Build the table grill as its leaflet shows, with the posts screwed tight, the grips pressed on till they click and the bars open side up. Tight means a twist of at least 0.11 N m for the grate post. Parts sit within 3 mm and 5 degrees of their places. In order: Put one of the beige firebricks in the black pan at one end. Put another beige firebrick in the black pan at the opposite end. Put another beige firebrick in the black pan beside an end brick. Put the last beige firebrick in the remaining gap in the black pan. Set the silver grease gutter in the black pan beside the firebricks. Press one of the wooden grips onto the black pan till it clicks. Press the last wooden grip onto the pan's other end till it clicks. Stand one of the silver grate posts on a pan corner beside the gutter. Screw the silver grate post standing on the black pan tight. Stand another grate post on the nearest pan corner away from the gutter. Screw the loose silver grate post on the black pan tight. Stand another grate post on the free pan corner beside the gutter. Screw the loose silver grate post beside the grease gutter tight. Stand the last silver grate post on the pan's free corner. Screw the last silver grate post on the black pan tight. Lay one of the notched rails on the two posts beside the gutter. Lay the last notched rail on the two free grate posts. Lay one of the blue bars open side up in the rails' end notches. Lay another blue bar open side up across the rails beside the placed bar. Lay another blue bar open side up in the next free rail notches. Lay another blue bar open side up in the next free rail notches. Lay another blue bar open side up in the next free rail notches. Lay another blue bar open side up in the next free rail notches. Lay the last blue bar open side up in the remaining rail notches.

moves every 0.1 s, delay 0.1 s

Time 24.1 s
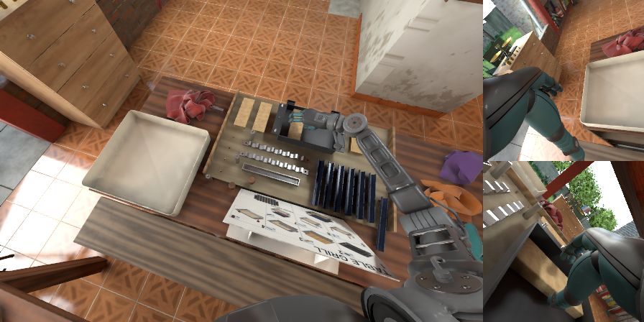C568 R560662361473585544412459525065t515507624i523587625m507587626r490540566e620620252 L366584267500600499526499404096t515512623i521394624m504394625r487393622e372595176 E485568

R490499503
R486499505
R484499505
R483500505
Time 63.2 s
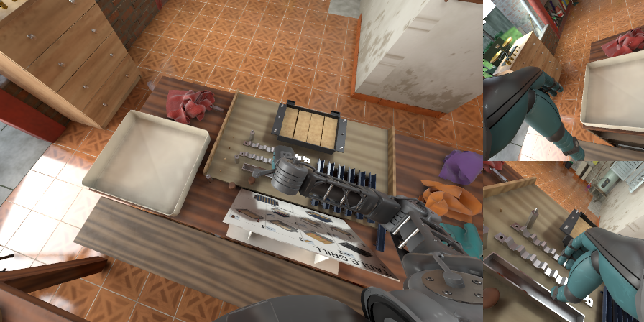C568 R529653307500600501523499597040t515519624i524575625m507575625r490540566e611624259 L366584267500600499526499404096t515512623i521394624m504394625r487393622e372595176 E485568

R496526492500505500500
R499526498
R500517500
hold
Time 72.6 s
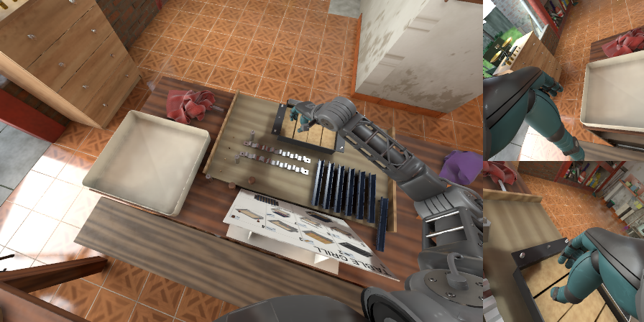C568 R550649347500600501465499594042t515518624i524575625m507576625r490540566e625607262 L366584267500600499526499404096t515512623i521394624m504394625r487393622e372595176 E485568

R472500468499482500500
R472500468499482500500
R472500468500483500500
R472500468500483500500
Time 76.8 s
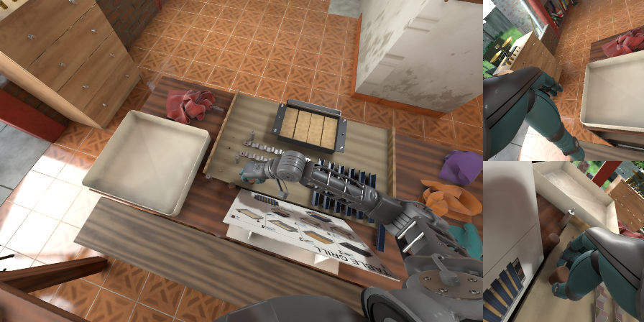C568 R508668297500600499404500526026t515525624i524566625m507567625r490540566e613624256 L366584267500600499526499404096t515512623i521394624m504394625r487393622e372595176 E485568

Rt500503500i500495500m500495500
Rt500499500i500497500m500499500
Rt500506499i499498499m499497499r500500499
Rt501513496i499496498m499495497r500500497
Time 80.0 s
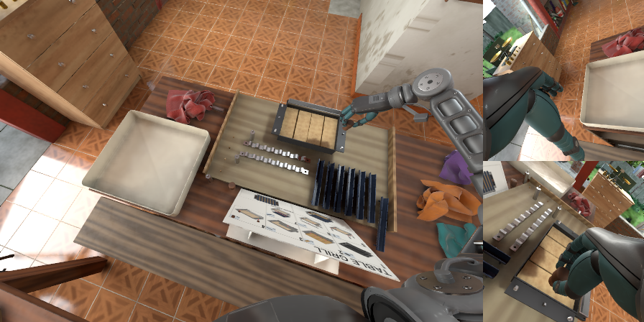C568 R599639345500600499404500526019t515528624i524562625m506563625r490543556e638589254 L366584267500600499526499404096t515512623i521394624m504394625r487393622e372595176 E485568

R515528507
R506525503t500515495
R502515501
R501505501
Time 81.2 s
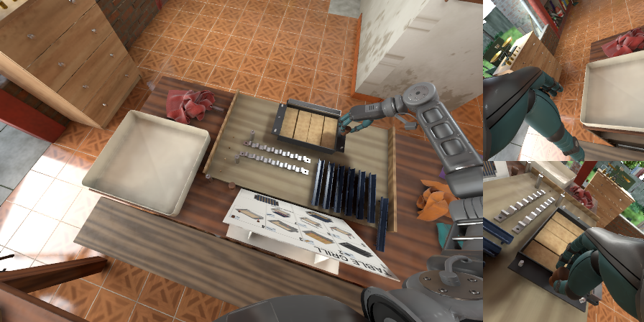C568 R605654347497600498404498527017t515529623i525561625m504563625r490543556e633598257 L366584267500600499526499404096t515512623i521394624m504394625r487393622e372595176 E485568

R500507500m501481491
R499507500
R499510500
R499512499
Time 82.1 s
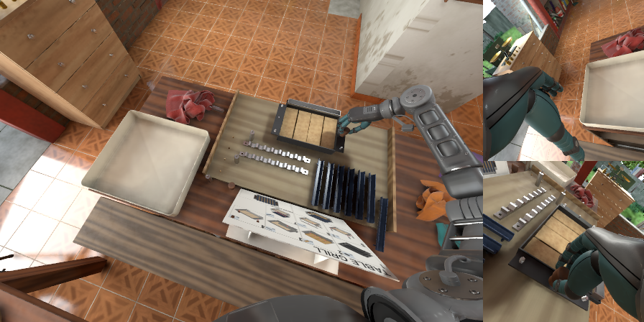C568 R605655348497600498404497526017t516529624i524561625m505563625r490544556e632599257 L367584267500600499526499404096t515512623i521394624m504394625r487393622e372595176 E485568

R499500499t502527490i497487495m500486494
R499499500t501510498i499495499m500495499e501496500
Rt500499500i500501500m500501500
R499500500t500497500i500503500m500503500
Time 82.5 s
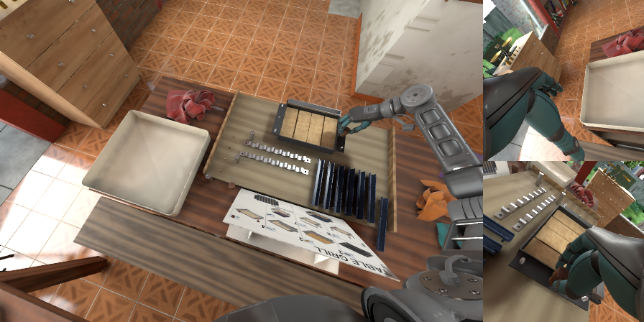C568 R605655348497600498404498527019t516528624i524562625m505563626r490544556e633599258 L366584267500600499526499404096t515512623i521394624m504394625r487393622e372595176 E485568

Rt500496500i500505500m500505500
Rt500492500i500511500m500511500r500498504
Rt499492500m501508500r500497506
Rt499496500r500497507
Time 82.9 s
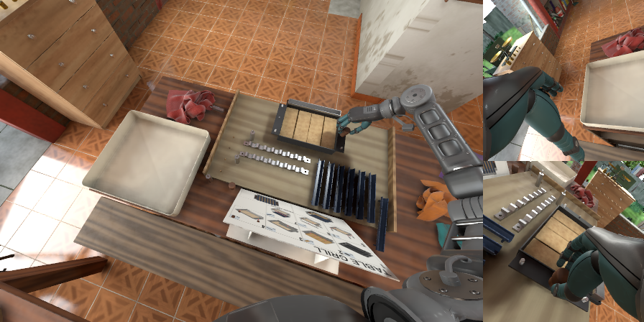C568 R605655347497600498404498526035t516521624i524570625m505571625r490542558e633598258 L366584267500600499526499404096t515512623i521394624m504394625r487393622e372595176 E485568

Rt499500500r500499505
Rr500500504
R500497500t500501500
R500485500
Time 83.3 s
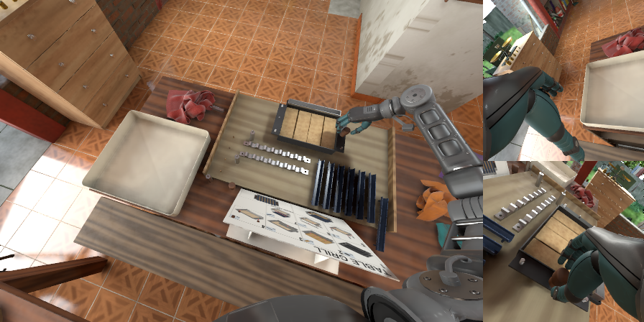C568 R605655347497600498404498527039t515519624i524574625m506574625r490540565e633598257 L366584267500600499526499404096t515512623i521394624m504394625r487393622e372595176 E485568

R499471500t500499500i499502500m500502500
R494464497500499500500
R485465493500497500500m500502500
R470477486500494500500t500499500
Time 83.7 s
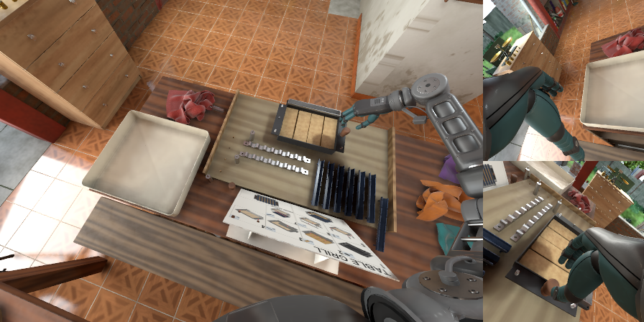C568 R602641346497600498403498525042t515519624i523576625m506575625r490540566e636592256 L367584267500600499526499404096t515512623i521394624m504394625r487393622e372595176 E485568

R458490481500492500500
R452498478500491500500e503497496
R452500479500491500500
R452500479500491500500
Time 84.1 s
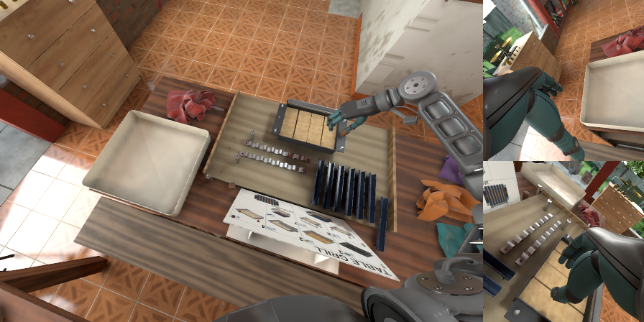C568 R582638337499600498401499512043t515518624i523576625m506576625r490540566e637591255 L367584267500600499526499404096t515512623i521394624m504394625r487393622e372595176 E485568

R451500478500491501500
R451500478500491501500
R452500478500491500500
R452499478501490500500
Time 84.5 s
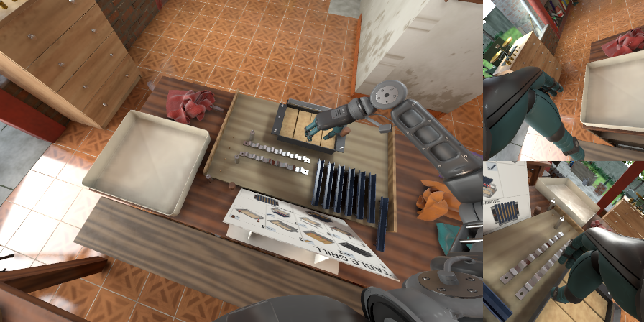C568 R561638327499600498400499498043t515518624i523576625m506576625r490540566e634596257 L367584267500600499526499404096t515512623i521394624m504394625r487393622e372595176 E485568

R452500478501490500500
R452500478500491500500
R451500479500491500500
R451500479500491501500
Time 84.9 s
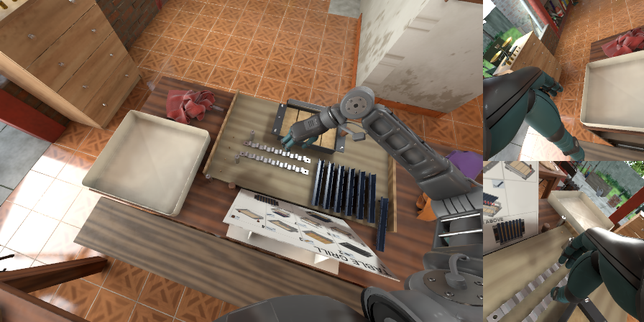C568 R543638318499600499401499485043t515518624i523576625m506576625r490540566e628602261 L366584267500600499526499404096t515512623i521394624m504394625r487393622e372595176 E485568

R452499478500491501500
R452499478500491500500
R452500478500491500500
R451500478500491500500
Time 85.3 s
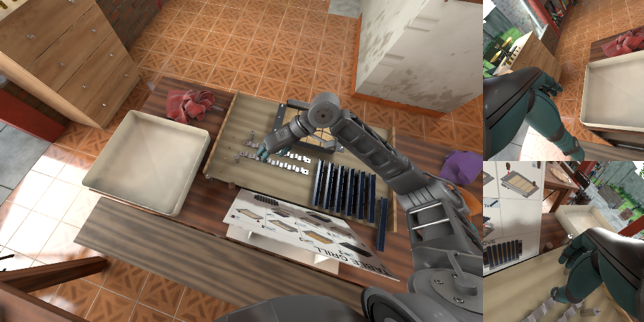C568 R519637307499600499405499470043t515518624i523576625m506576625r490540566e613613271 L366584267500600499526499404096t515512623i521394624m504394625r487393622e372595176 E485568

R452500478501491500500
R452499478501491500500
R452501478500491500500
R456507481500491500500
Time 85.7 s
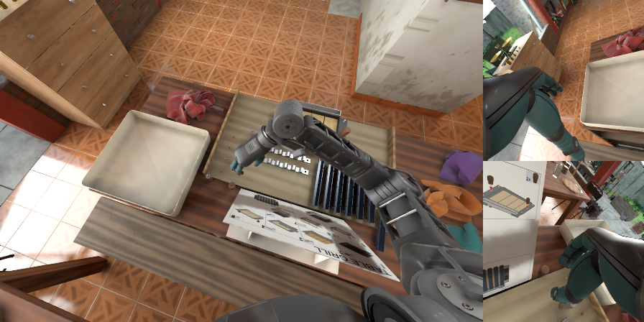C568 R500637298500600500409500459043t515518624i523576625m506576625r490540566e600617276 L367584267500600499526499404096t515512623i521394624m504394625r487393622e372595176 E485568

R464516484500493500500
R479527490500496501500
R493536496
R500540499
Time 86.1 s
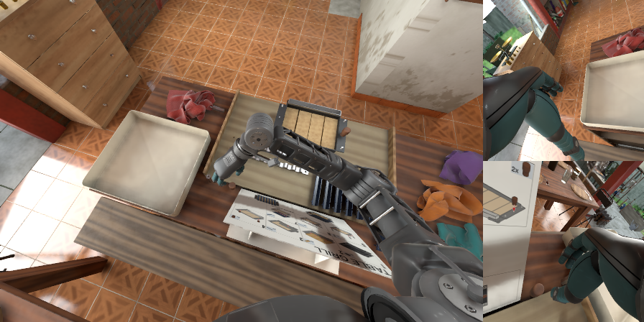C568 R487646292500600500413500451043t515518624i523576625m506576625r490540566e588622279 L366584267500600499526499404096t515512623i521394624m504394625r487393622e372595176 E485568

R501539500
R500534500
R500528501
R500516500
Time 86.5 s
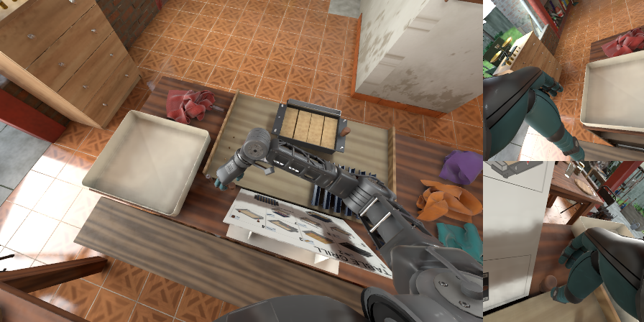C568 R487663292499600500413499451043t515518624i523576625m506576625r490540566e589626273 L366584267500600499526499404096t515512623i521394624m504394625r487393622e372595176 E485568

R500505500
hold
hold
hold
R500508500500500499500
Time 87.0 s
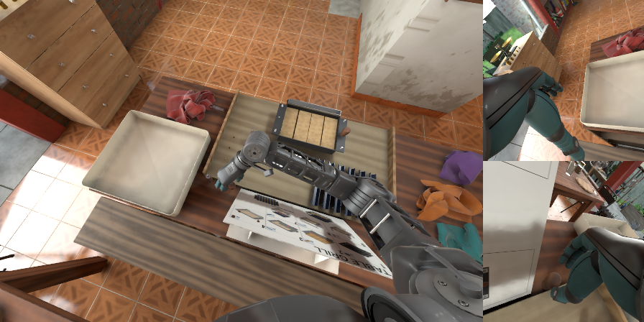C568 R487665292499600500413499451043t515518624i523576625m506576625r490540566e589627273 L366584267500600499526499404096t515512623i521394624m504394625r487393622e372595176 E485568

R501516500
R500518500
R500516500
R500509500
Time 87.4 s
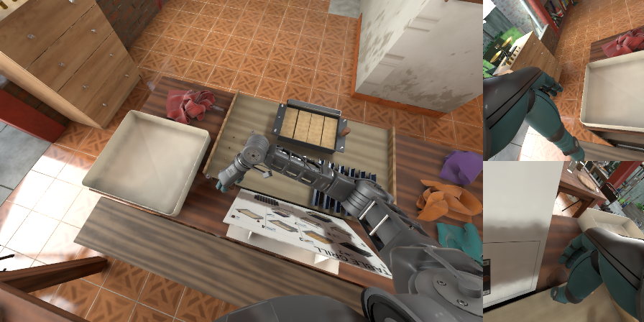C568 R488671292500600500413500451043t515518624i523576625m506576625r490540566e588628272 L366584267500600499526499404096t515512623i521394624m504394625r487393622e372595176 E485568

R500503499
hold
R500500500t500505500i500496500m500495500
hold
Rt500505500i500496500m500495500
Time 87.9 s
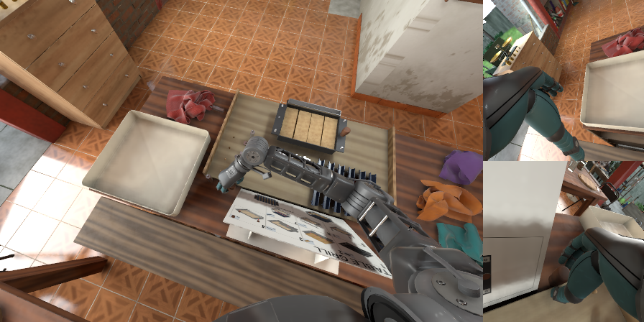C568 R488672292500600500413500451038t515520624i523574625m506573626r490540566e588628271 L366584267500600499526499404096t515512623i521394624m504394625r487393622e372595176 E485568

Rt500504500i500496500m500495500
Rt500504500i500496500m500495500
Rt500504500i500496500m500495500
Rt500504500i500496500m500495500
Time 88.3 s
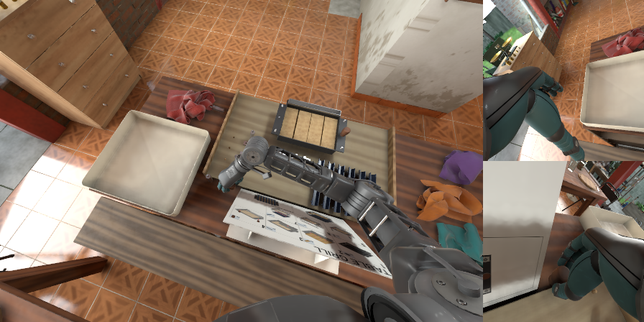C568 R488672292500600500413500451027t515526624i523569625m506567626r490540566e588628271 L366584267500600499526499404096t515512623i521394624m504394625r487393622e372595176 E485568

Rt500504500i500496500m500494500
Rt500499500i500496500m500499499
Rt500501500i501500500m500498499
Rt501508498i500498499m500496498r500500499
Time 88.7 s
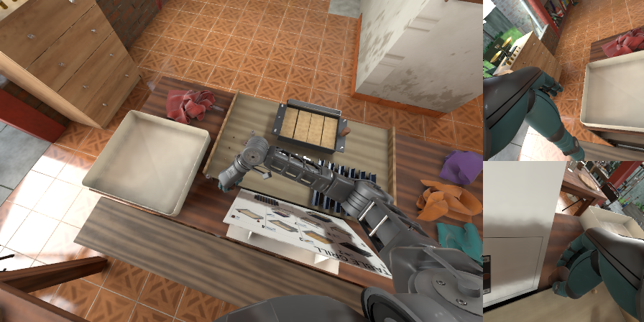C568 R488672292500600500413500451023t515527625i523565625m506564626r490540566e588628271 L366584267500600499526499404096t515512623i521394624m504394625r487393622e372595176 E485568

Rt501515497i499496499m500493498r500500497
hold
Ri499495499m499493498r500500497
R500492500i499494498m499492497r500500497
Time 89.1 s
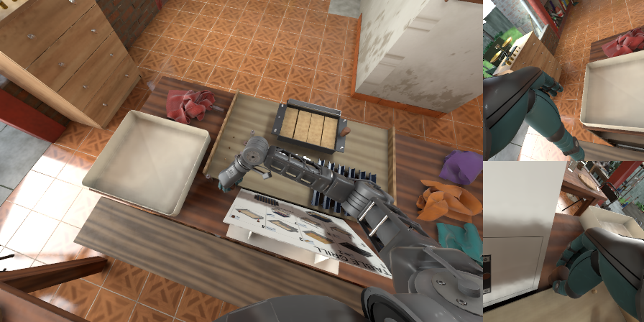C568 R488672292500600500413500451021t515529624i523565625m507564626r490540563e588628271 L366584267500600499526499404096t515512623i521394624m504394625r487393622e372595176 E485568

R500478500t500512496
R500466501r500500497
R501460501t501513496
R502458503t501514496r500501497
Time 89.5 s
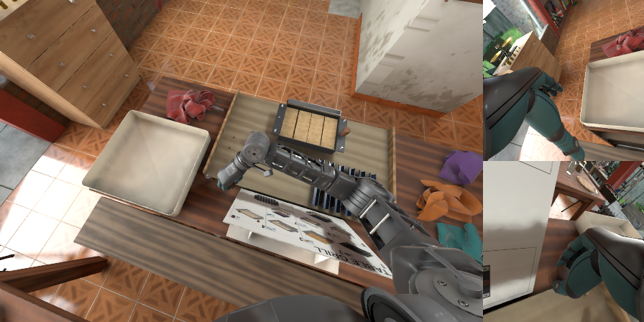C568 R488664292500600500413500451020t515529624i523565625m506563625r490541560e589626273 L366584267500600499526499404096t515512623i521394624m504394625r487393622e372595176 E485568

R504458507i500494498m500492497
R508460512t500515496i499493498r500501498
R512462517500501500500r500501499
R516467524500505500500m500491497
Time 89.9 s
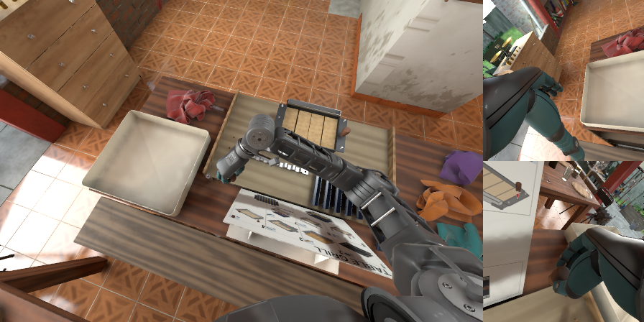C568 R490646295500600500413500451020t515529624i524565625m506563625r490542557e589621279 L366584267500600499526499404096t515512623i521394624m504394625r487393622e372595176 E485568

R522473532500509500500t501516495r499501499
R526480538500512500500
R528488541500512500500t501517495i499493498
R529495542500511500500
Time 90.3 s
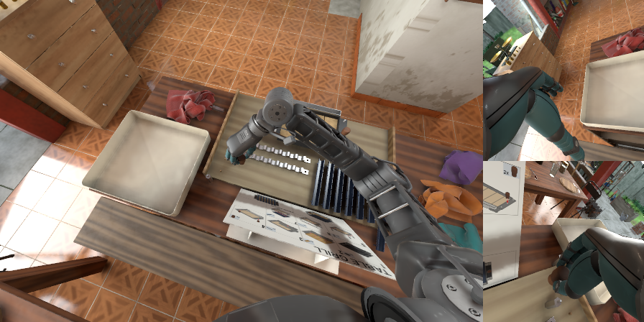C568 R499634309500600500407500462020t515529624i523565625m506563626r489543556e594615282 L366584267500600499526499404096t515512623i521394624m504394625r487393622e372595176 E485568

R529498542500510500500m500491496
R530499542500510500500
R529499542500510500500
R529500543500510500500
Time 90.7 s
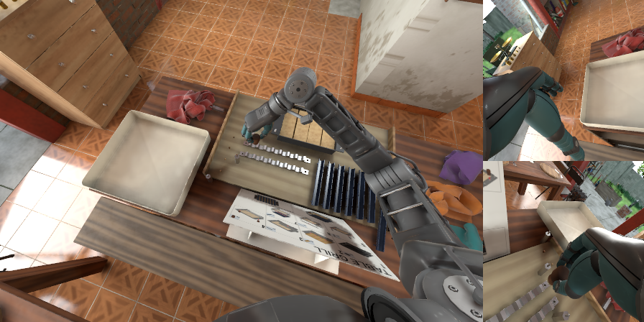C568 R511632327500600500403500477020t515529624i523565625m506563626r489543556e599611282 L366584267500600499526499404096t515512623i521394624m504394625r487393622e372595176 E485568

R529500543501510500500
R530502542501511499500
R530504542500511499500
R528508540500512500500
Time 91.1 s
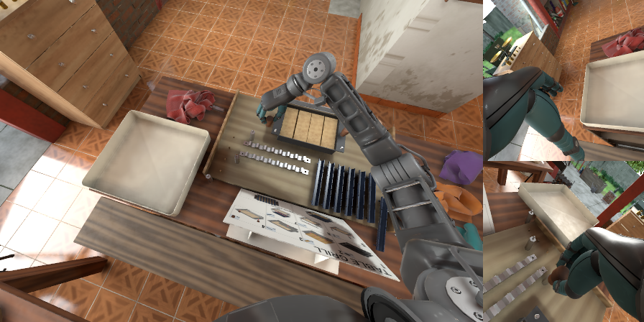C568 R524632347500600500400500493020t515529624i523565625m507563626r489543556e600608284 L366584267500600499526499404096t515512623i521394624m504394625r487393622e372595176 E485568

R525512538501512500500
R522519532501509500500
R517525525
R511529516
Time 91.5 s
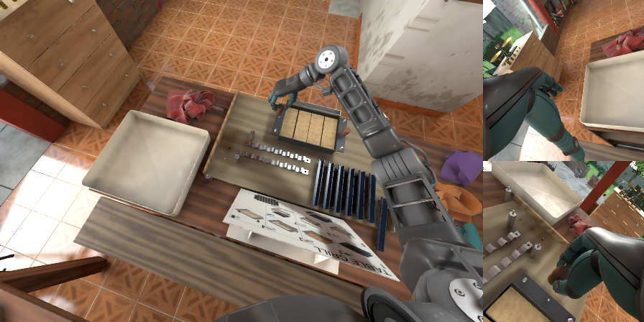C568 R536639365500600500400500510020t515529624i523565625m507563626r489543556e598606287 L367584267500600499526499404096t515512623i521394624m504394625r487393622e372595176 E485568

R506528508
R502521503
hold
R500502500
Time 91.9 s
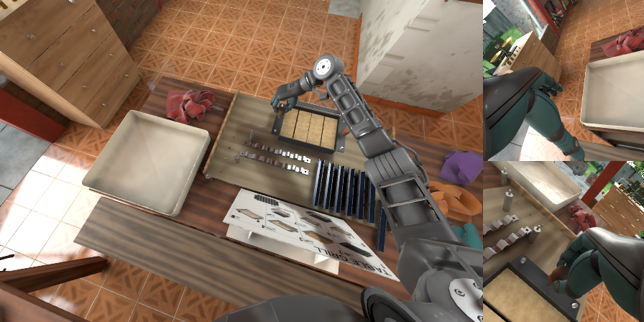C568 R538649368500600500400500509020t515529624i523565625m507563626r489543556e596607287 L366584267500600499526499404096t515512623i521394624m504394625r487393622e372595176 E485568

hold
hold
R501501500502500500500t501526490i499488496m499486494r501500501
R501503500503500501500t503535484i498483494m499482491
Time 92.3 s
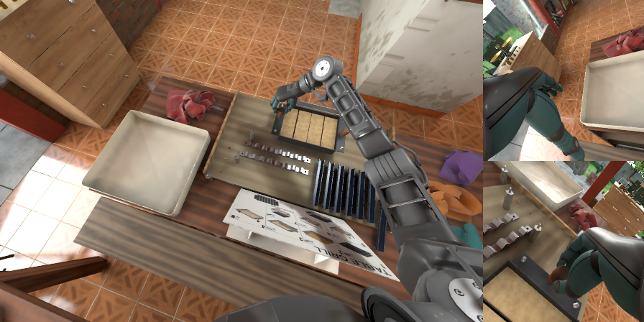C568 R538650368500600500400500510020t515529624i523565625m507563626r489543556e596608287 L366584267500600499526499404096t515512623i521394624m504394625r487393622e372595176 E485568

R501507500t503535484
R500510500t503535484i497482494m499481491
R500510500r500500499
R500509500
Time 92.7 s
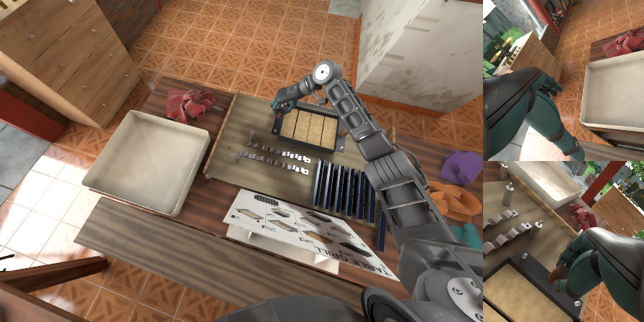C568 R538653368499600503400499510018t515530624i524565625m507563626r490543557e596609286 L366584267500600499526499404096t515512623i521394624m504394625r487393622e372595176 E485568

R500508500
R500508500
R500510499
R500512498
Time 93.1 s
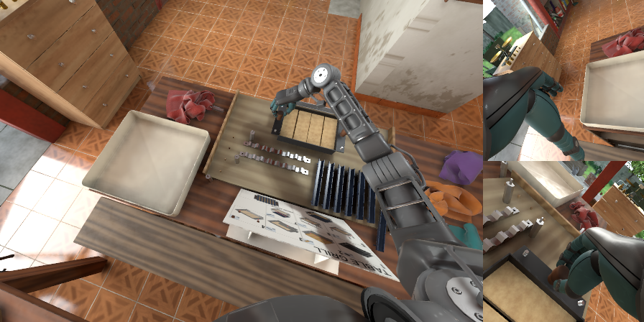C568 R538655368499600503400498510018t515530624i524564625m507563626r490543556e596610285 L366584267500600499526499404096t515512623i521394624m504394625r487393622e372595176 E485568

R500512498
hold
hold
R501505498
R501500498t503528490i498487496m498485494
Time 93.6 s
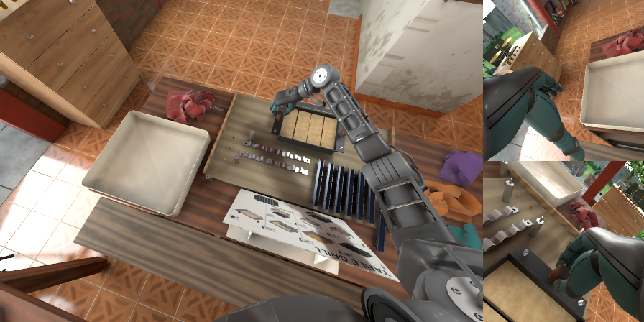C568 R538656368498600503400498509018t515530624i524564625m507563625r490543556e595610285 L367584267500600499526499404096t515512623i521394624m504394625r487393622e372595176 E485568

R500499499t501510497i499495499m499495498
Rt500499500i500501500m501501500
Rt500497500i500503500m501503500
Rt500496500i500505500m501504500
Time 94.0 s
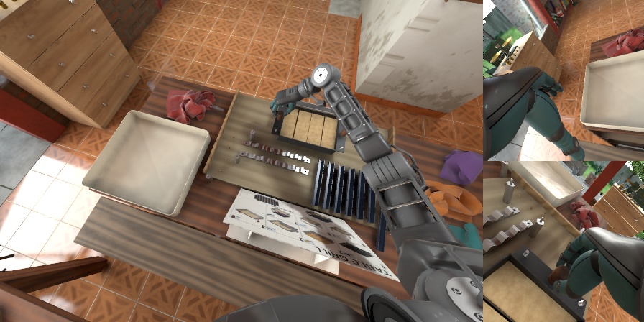C568 R538655368499600503400499509021t515529624i524565625m507564626r490543556e596610285 L366584267500600499526499404096t515512623i521394624m504394625r487393622e372595176 E485568

Rt501490500i500510500m500510499r500498504
Rt501492500i500507500m499509499r500497506
Rt500495500i500503500m499505500r500498508
R500498500t500499500
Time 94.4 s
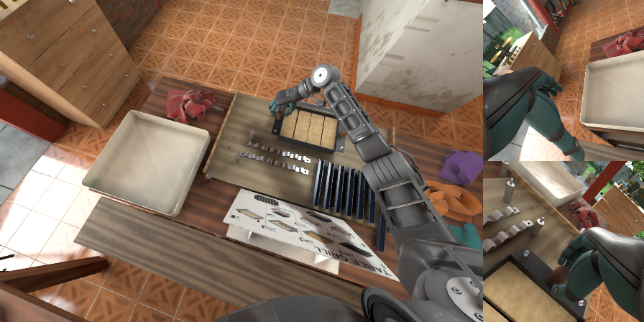C568 R538655368499600503400499509039t515520624i524574625m507574625r490541559e596610285 L366584267500600499526499404096t515512623i521394624m504394625r487393622e372595176 E485568

R500491500r500500504
R500482500t500501500m500499500
R501480500
R500484500
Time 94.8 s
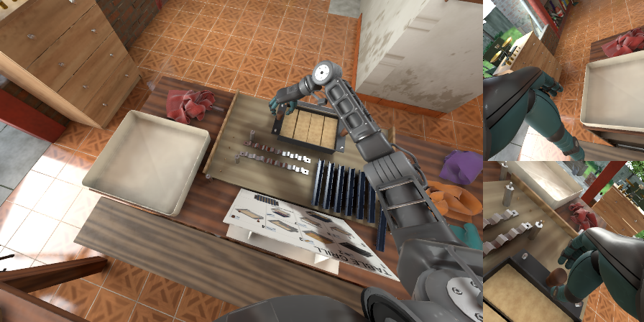C568 R538651368499600503400499510040t515519624i524574625m507574625r490540565e596609286 L366584267500600499526499404096t515512623i521394624m504394625r487393622e372595176 E485568

R500491500
hold
R500500500
hold
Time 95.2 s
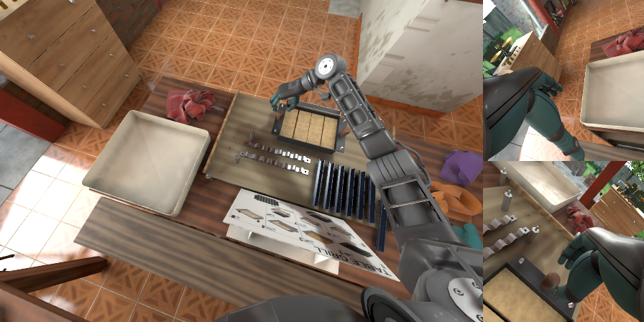C568 R539647368499600503400499510039t515520624i524574625m507574625r490540566e597607286 L366584267500600499526499404096t515512623i521394624m504394625r487393622e372595176 E485568

hold
Rt500496501i499504501m499496498
Rt500487502i497515502m498483487
Rt500476501i494522501m499471467
Rt500474498i495525497m500477459
Rt500482497i495516496m501489466
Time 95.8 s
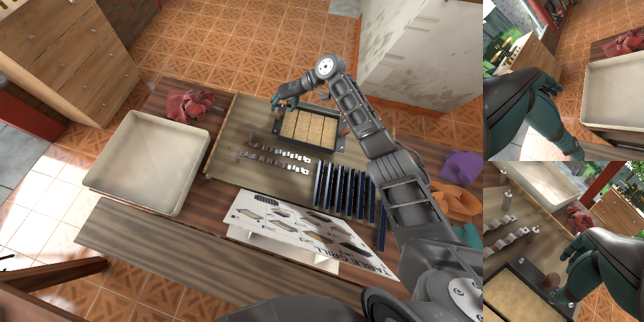C568 R539647368499600503400499510055t515501626i519594627m505548601r490540566e597607286 L366584267500600499526499404096t515512623i521394624m504394625r487393622e372595176 E485568

Rm501497486
Ri498503499m501499494
Ri499501500m500500497
Rm500501497
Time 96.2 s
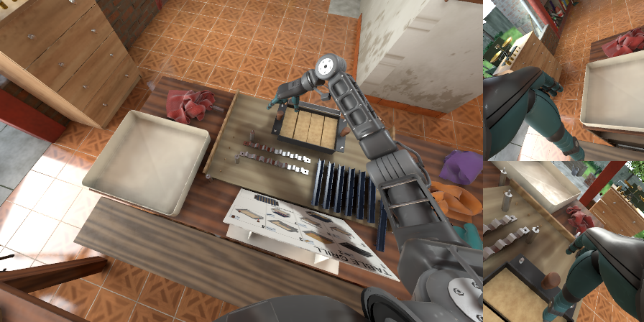C568 R538647368499600503400499510070t515489623i516606624m506543577r490540566e597607286 L366584267500600499526499404096t515512623i521394624m504394625r487393622e372595176 E485568

R500498500 L500498500
R500493500e502491500 L500493500e500493500
R500487500e502485500 L500488500e500487500
R500486501e501485499 L500487500e501487500
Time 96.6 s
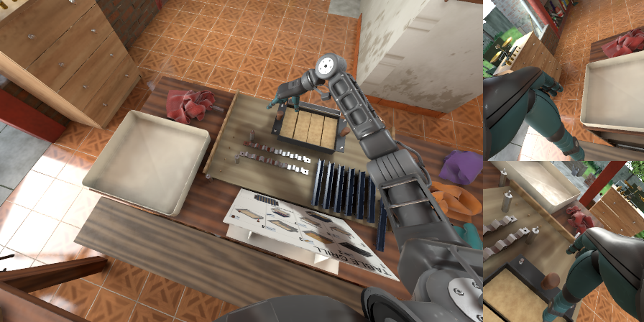C568 R538646368499600503400499510071t515488623i515606624m506544574r490540566e598606286 L366583267500600499526499404096t515512623i521394624m504394625r487393622e372593176 E485568

R500493500e500492499 L500493500e501493500
hold
L500500500
hold
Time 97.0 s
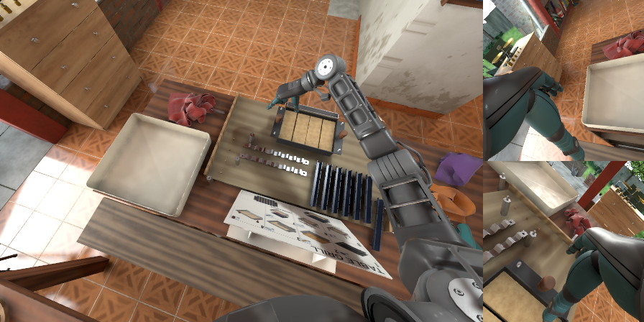C568 R538647368499600503400499510071t515488623i515606624m506544574r490540566e597607286 L366584267500600499526499404096t515512623i521394624m504394625r487393622e372595176 E485568

hold
hold
B502502505
B505507517
B509514532
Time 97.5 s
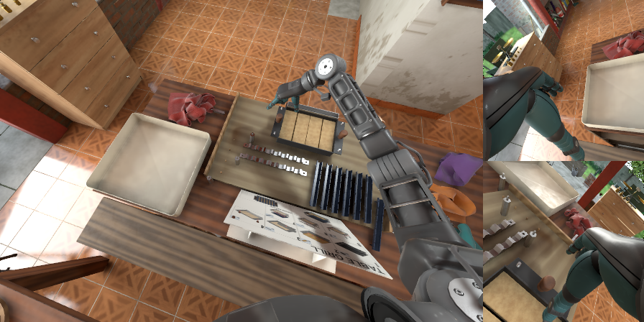C568 R539647368499600503400499510071t515488623i515606624m506544574r490540566e597607286 L367584267500600499526499404096t515512623i521394624m504394625r487393622e372595176 E485568

B513520546
B518525557
B522528565
B524529569
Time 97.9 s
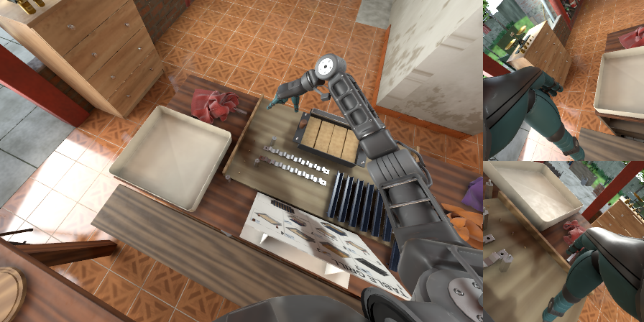C568 R539647368499600503400499509071t515488623i515606624m506544574r490540566e597607286 L366584267500600499526499404096t515512623i521394624m504394625r487393622e372595176 E485568

B526528571
B527525569
B525522563
B522518554
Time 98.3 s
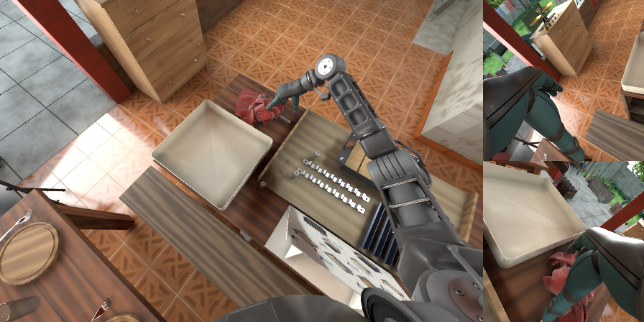C568 R538647368499600503400499509071t515488623i515606624m506544574r490540566e597607286 L366584267500600500526500404096t515512623i521394624m504394625r487393622e372595176 E485568

B519512543
B513508529
B506504514
hold
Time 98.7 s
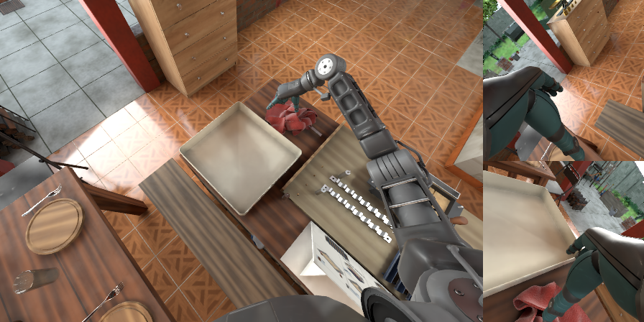C568 R538647368499600503400499509071t515488623i515606624m506544574r490540566e597607286 L366584267501600500526500404096t515512623i521394624m504394625r487393622e372595176 E485568

hold
hold
hold
hold
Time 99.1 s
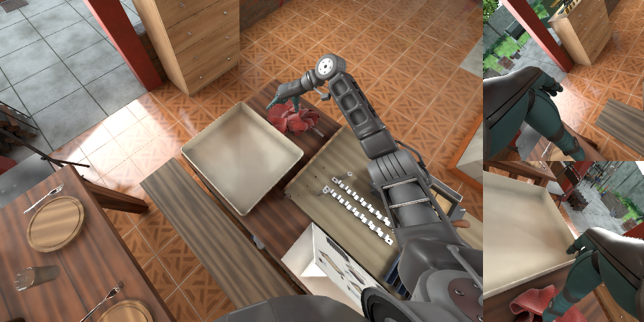C568 R538647368499600503400499510071t515488623i515606624m506544574r490540566e597607286 L366584267500600499526499404096t515512623i521394624m504394625r487393622e372595176 E485568

hold
R500501500 L500501500
R500506500e500506500 L500506500e500506500
R500512500e500512500 L500512500e500512500
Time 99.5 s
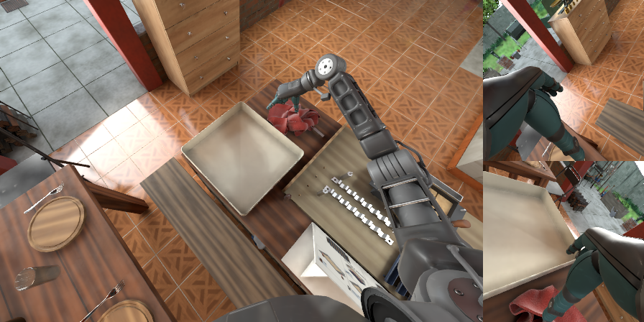C568 R538647368499600503400499510071t515488623i515606624m506544574r490540566e597608286 L366584267500600499526499404096t515512623i521394624m504394625r487393622e372596176 E485568

R500514499e500514500 L500514500e500514500
R500509500e500510500 L500509500e500509500
hold
hold
